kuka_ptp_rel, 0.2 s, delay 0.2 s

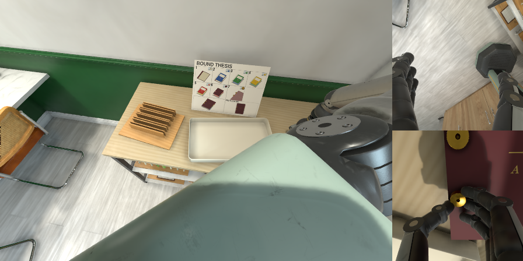R joints 39 99 -102 82 -28 14 -98, 167 -714 829, 0 1 -100, -100 2 0, 13, tips 0 -14 144, 23 14 146, 0 17 146, -23 9 144. L joints 137 11 120 106 39 34 -121, 389 578 1132, 0 0 -100, 0 -100 0, 126, tips 0 76 145, 23 -74 147, 0 -74 147, -23 -74 147. Torso joints 842. Base. Head -32 58. Camera 112 -38 1553, 45 -27 -85, -52 -85 0

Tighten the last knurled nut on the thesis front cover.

R: PTP_REL {A1 4.06, A2 -0.29, A3 -2.86, A4 -0.98, A5 -1.31, A6 0.05, A7 22.74}
R: GRIP(0.0)
